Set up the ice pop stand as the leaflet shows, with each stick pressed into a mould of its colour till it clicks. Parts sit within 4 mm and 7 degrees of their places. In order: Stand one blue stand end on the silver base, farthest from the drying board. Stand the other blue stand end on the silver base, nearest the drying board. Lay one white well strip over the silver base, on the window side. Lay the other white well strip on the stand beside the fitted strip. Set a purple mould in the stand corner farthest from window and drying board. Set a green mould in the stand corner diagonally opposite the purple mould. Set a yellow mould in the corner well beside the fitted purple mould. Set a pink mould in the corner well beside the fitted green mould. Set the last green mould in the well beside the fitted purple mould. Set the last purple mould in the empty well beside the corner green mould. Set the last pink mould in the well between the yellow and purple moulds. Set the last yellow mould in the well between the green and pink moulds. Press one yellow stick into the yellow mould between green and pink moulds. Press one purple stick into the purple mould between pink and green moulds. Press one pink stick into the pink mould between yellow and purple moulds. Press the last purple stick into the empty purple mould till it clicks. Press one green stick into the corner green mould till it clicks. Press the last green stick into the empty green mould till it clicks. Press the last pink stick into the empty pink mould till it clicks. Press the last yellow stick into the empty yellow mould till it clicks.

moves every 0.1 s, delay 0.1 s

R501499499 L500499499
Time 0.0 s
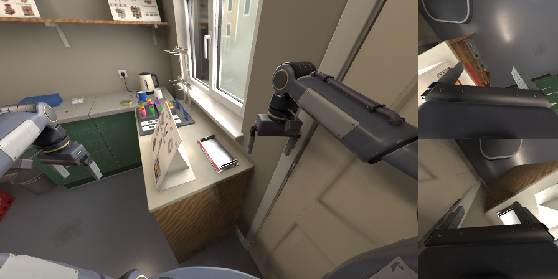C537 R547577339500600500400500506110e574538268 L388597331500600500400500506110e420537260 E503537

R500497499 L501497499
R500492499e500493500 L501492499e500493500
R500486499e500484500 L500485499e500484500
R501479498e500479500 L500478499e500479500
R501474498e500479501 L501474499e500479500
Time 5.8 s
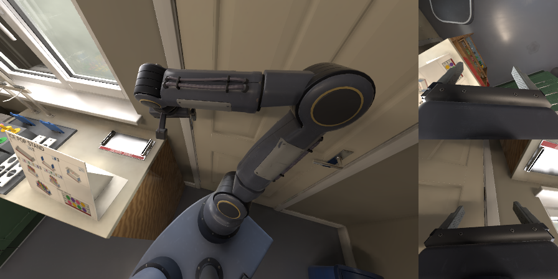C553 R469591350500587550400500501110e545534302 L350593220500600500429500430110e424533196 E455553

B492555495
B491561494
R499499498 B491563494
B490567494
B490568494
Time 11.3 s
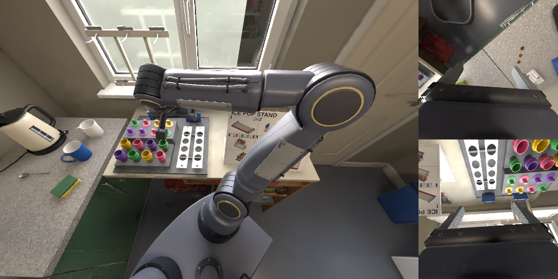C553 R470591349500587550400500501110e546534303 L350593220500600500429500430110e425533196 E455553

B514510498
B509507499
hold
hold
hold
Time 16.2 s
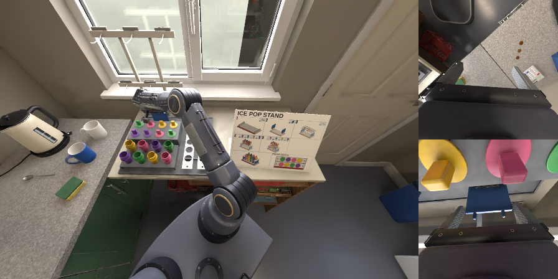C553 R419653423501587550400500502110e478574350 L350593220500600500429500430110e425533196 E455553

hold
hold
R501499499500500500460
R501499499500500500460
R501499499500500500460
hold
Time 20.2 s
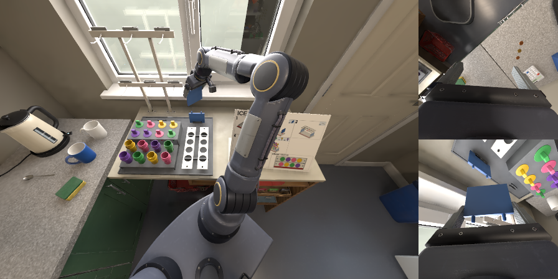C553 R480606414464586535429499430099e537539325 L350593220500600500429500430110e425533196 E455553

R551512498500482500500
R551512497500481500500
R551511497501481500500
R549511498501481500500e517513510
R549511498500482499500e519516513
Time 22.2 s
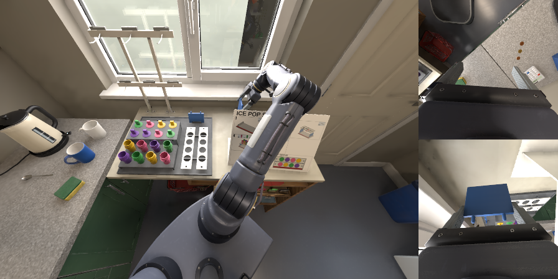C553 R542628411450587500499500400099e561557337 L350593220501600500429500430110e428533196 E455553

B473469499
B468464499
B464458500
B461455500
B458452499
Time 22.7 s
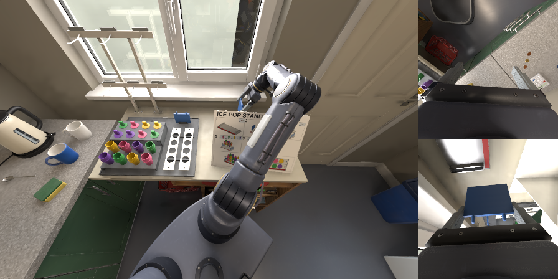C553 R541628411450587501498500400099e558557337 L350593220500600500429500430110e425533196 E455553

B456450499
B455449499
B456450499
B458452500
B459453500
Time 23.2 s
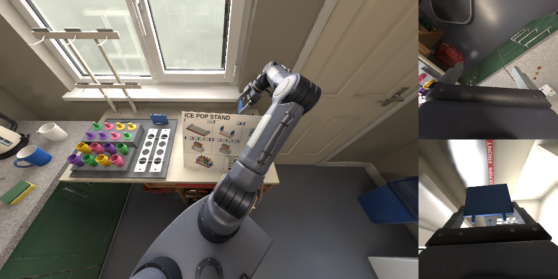C553 R541628412450586500498500400099e557557337 L350592220500600500429500430110e424533196 E455553

B463457499
B467462499
B472468500
B477474500
B484481500
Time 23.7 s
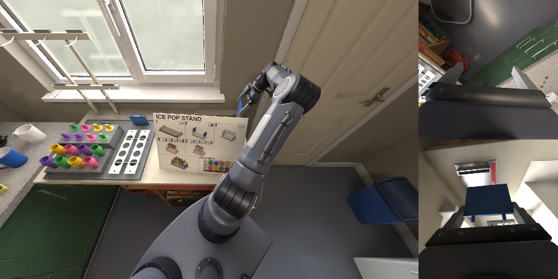C553 R541628411450586500498500400099e559557337 L350592220500600500429500430110e425533196 E455553

B490489500
hold
hold
hold
hold
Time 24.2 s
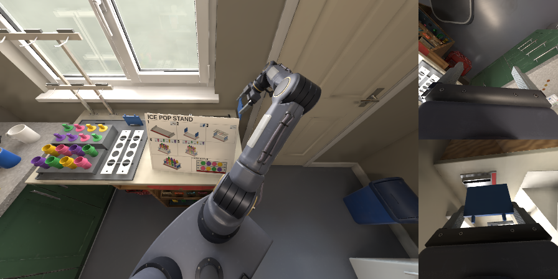C553 R541628411450587501499500400099e558557337 L350593220500600500429500430110e424533196 E455553

hold
hold
hold
R495502502
R490506507
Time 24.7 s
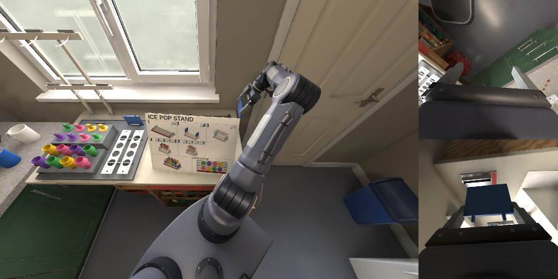C553 R541628412450586500498500400099e558557337 L350593221500600500429500430110e424533196 E455553

R482512513
R477517517
R479523515501501500500
R483526511
R491522506
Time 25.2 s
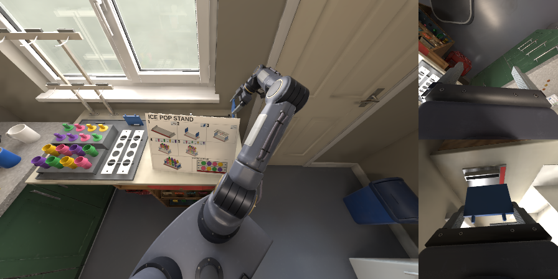C553 R532637419450587501498500400099e556563344 L350593220500600500429500430110e424533196 E455553

R497514501
R500507499
hold
hold
hold
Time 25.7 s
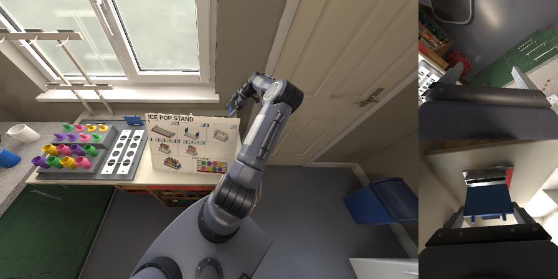C553 R529644421450586501498500400099e556566346 L350593220500600500429500430110e424533196 E455553

hold
hold
R500498497
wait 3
R503502500
R505505501500499500500
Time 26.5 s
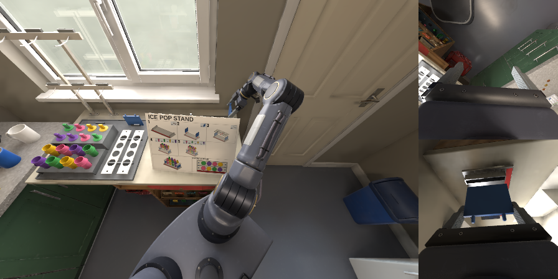C553 R529644420450586501498500400099e556566346 L350593220500600500429500430110e424533196 E455553

R504504500
hold
hold
hold
R500500499
R500502499
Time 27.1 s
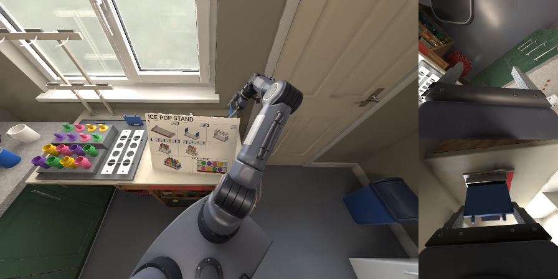C553 R530646421450586501499500400099e556568347 L350593220500600500429500430110e424533196 E455553

R500503499500500501500
R500504499
R500504499
R500504498
R500504498
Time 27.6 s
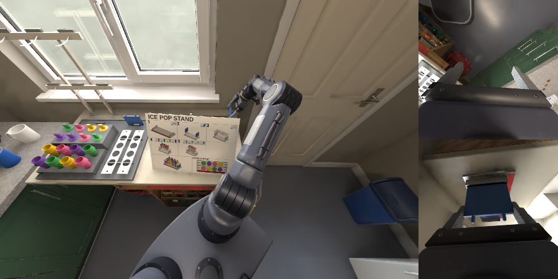C553 R530648421449586501499500400099e557569348 L350593220500600500429500430110e424533196 E455553

R500504499
R500504498
R500504498
R500504498
R500504499
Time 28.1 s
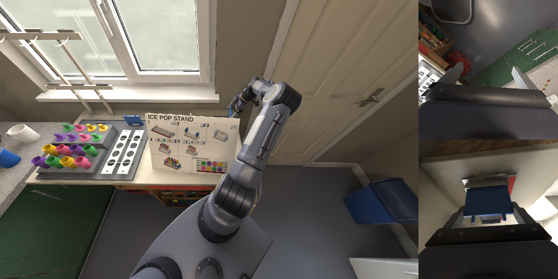C553 R530651421449586501498500400099e557570348 L350593220500600500429500430110e424533196 E455553

R500504499
R500504498
R500502498
hold
R500499499
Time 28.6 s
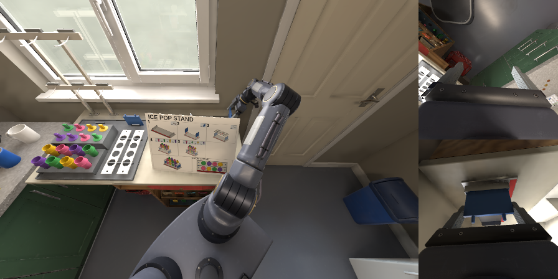C553 R530654421449586501498500400099e557571349 L350593220500600500429500430110e424533196 E455553

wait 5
R500499498500500500511
hold
hold
hold
R503495499
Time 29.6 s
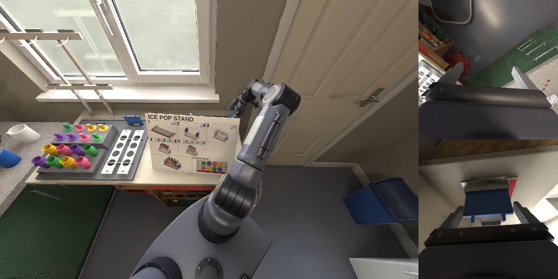C553 R530654421449586501499500400110e557571349 L350593220500600500429500430110e424533196 E455553

R508487499
R512475499500500500460
R515462499500500500460
R509455498500500499460
R493458497500500498500
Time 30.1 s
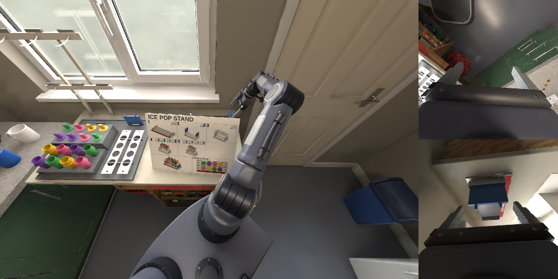C553 R535641421450586501498500400110e557568347 L350593220500600500429500430110e424533196 E455553

R474470496500500496500
R459486495500500494500
R452498494500500493500
R450502494500500492500
R449502494500499492500
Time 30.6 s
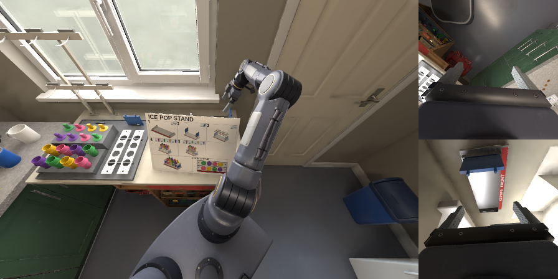C553 R514632419460592500498500400096e547557344 L350593221500600500429500430110e424533196 E455553

R450502494500499492460
R450502494500500492460
R450501494501500492463
R451501493501500493500
R450502494500500493500
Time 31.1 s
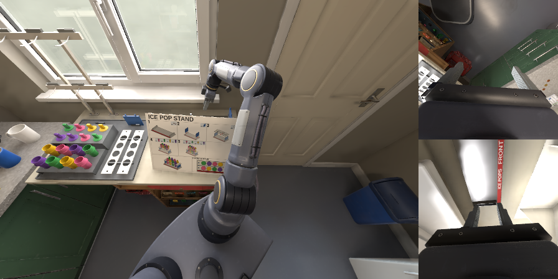C553 R487633416474597501499500400030e533555347 L350593220500600500429500430110e425533196 E455553

R450502494500500492500
R451502494500500492500
R451501494500500492500
R451502494500499492500
R450502494500499493500
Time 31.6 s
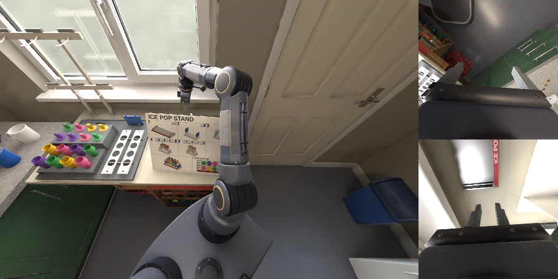C553 R459635413489599500499500400030e512560353 L350593220500600500429500430110e425533196 E455553

R452501495501500493500
R458501495501500493500
R470501496500500495500
R482500497
hold
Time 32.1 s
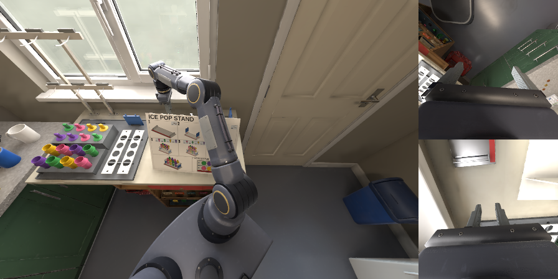C553 R439635411500600500499500400030e493569354 L350593220500600500429500430110e425533196 E455553

R500500499500500500500
hold
hold
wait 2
R502499500
hold
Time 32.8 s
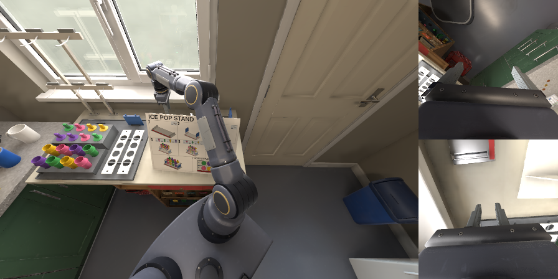C553 R439636411500600500499500400030e492569354 L350593220500600500429500430110e425533196 E455553

hold
R501499500
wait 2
B504504500
B512512500
B522521499
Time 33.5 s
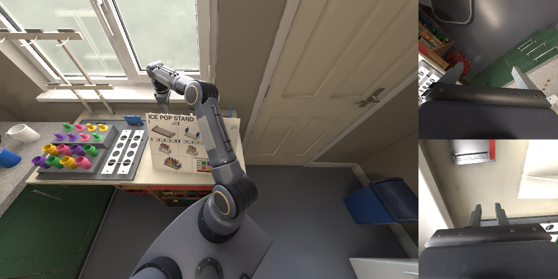C553 R438635412499600500499500400030e489570355 L350592220500600500429500430110e422533196 E455553

B530528499
B537535499
B542540498
B543541498
B545543499
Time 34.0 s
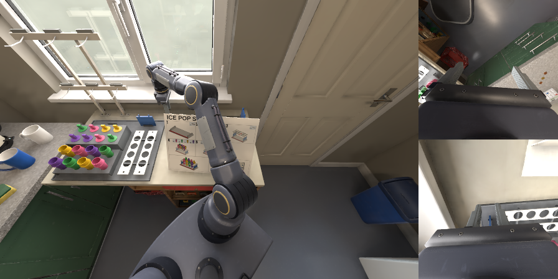C553 R439636412500600500499500400030e492570354 L350593221500600500429500430110e425533196 E455553

B544542499
B540539499
B534533499
B527525499
B518517499
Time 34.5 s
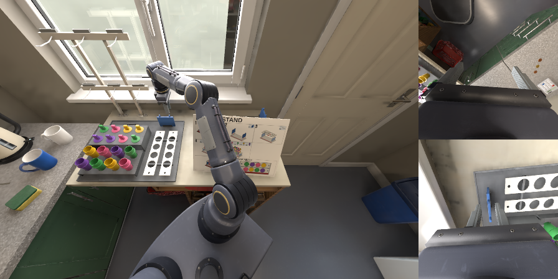C553 R440636412500600500499500400030e492569354 L351593220501600500429501430110e425533196 E455553

B509509500
hold
hold
hold
hold
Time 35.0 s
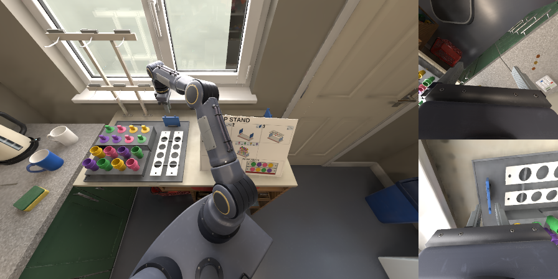C553 R439635412500600500499500400030e492569354 L350592220500600500429500430110e425533196 E455553

hold
hold
hold
R501507498
R501516497
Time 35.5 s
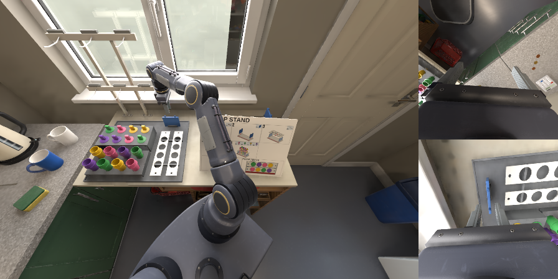C553 R439637412500600500499500400030e492570355 L350593220500600500429500430110e425533196 E455553

R502523497
R502526499
R501526499
R501524499
R501518500
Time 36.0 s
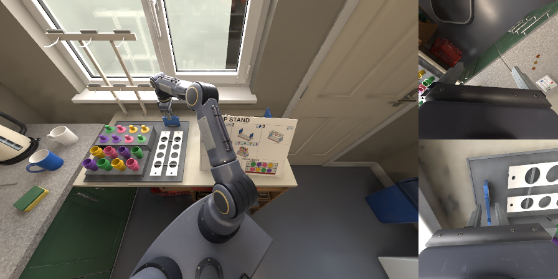C553 R439651411500600500499500400030e493573356 L350593220500600500429500430110e425533196 E455553

R501512499
R501506499
hold
hold
R501499499500500500470
hold
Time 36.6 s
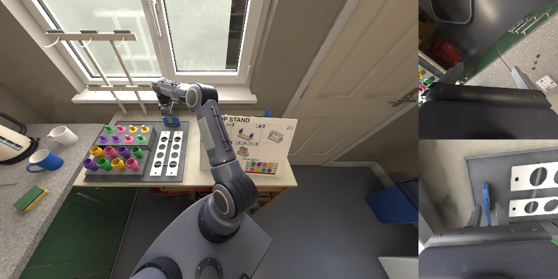C553 R439654411500600500499500400030e492574357 L350593220500600500429500430110e425533196 E455553

hold
hold
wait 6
R500499499
hold
hold
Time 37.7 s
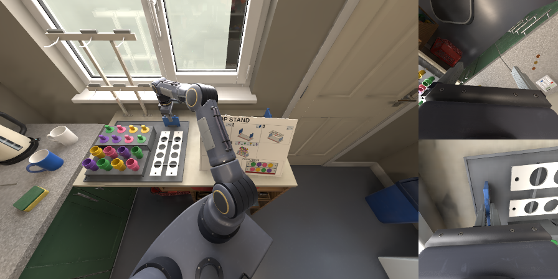C553 R439654411500600500499500400007e492574357 L350593220500600500429500430110e425533196 E455553

hold
R501489499
R503480499500501500500
R514475500500507500500
R528478502500514500500
R540487504500520500500
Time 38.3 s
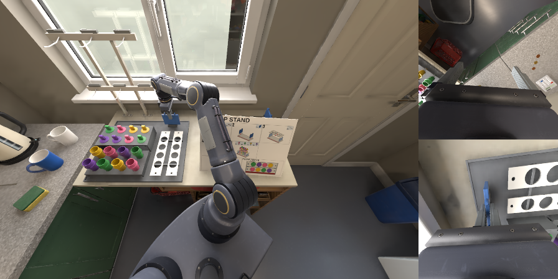C553 R442648411500600500495500400007e494571356 L350593220500600500429500430110e425533196 E455553

R548497505500523500500
R551501505500525500500
R553500505500526500500
R552500504500526500500
R551501504500526500500
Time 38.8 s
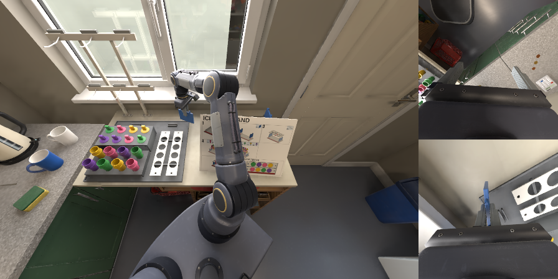C553 R469645414500600500449500414007e512559352 L350593220500600500429500430110e425533196 E455553

R551501504500525500500
R551500505500525500500
R550500505500525500500
R550500504500525500500
R551501504500525499500
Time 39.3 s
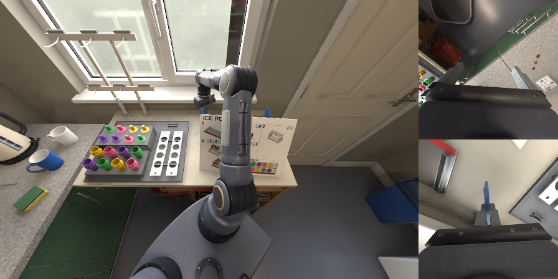C553 R494646417500600500417500445007e521556349 L350593220500600500429500430110e425533196 E455553

R551501504500525499500
R550500505500525500500
R548500504500524500500
R536500503500518500500
R524499502500512500500
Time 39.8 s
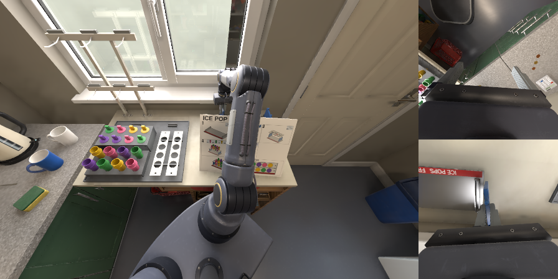C553 R521647419500600500401500489007e528555348 L350593220500600500429500430110e425533196 E455553

R512499500500506500500
hold
hold
hold
hold
hold
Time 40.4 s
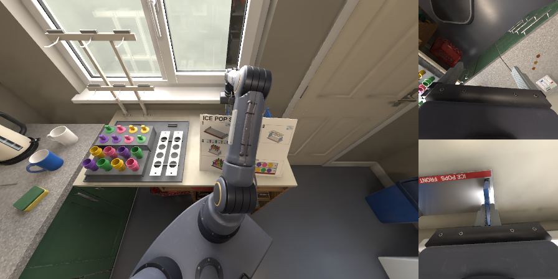C553 R528647420500600500400500501007e530556348 L350593220500600500429500430110e425533196 E455553

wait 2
R500501499
R500503499501500500500
R500504499
R500503499
R500504499
R500504499
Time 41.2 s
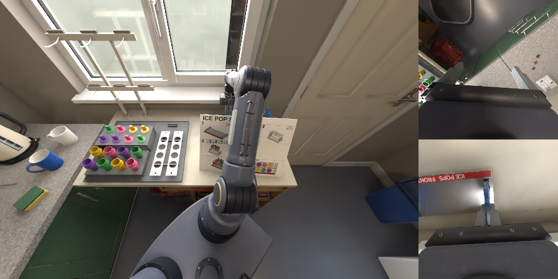C553 R528649420500600501400500501007e530556349 L350593220500600500429500430110e425533196 E455553

R501504499
R501504499
R500504499
R500504499
R500504499
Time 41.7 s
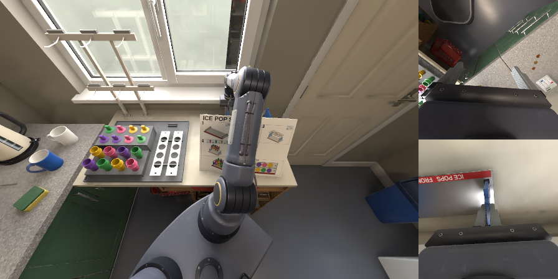C553 R528651420500600501400500501007e530557349 L350593220500600500429500430110e425533196 E455553

R501504499
R501504499
R500505499
hold
R500499499
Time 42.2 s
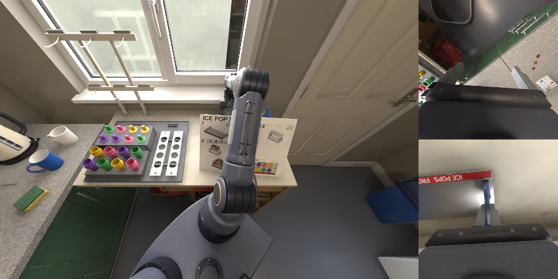C553 R528654420500600500400500501007e530558351 L350593220500600500429500430110e425533196 E455553

hold
hold
hold
hold
hold
R500499499500500500523
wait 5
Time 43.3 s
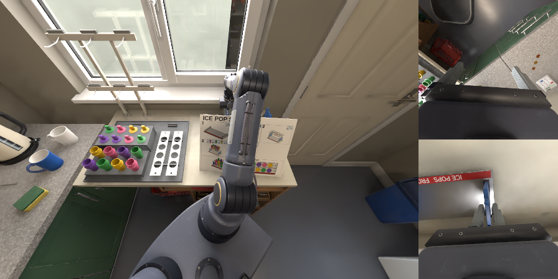C553 R527654420500600500400500501025e530558351 L350593220500600500429500430110e425533196 E455553

hold
R501492499
R501482499500500500510
R493473498500498500500
R482469497500494500500
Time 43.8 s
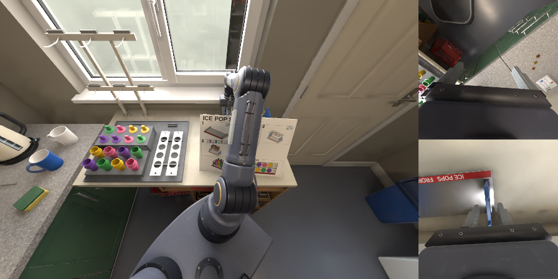C553 R526648420500600500400500499040e529556348 L350593220500600500429500430110e424533196 E455553

R468476496500490500500
R455490495500486500500
R450499494500484500500
R447500494500483500500
R449499494500483500500
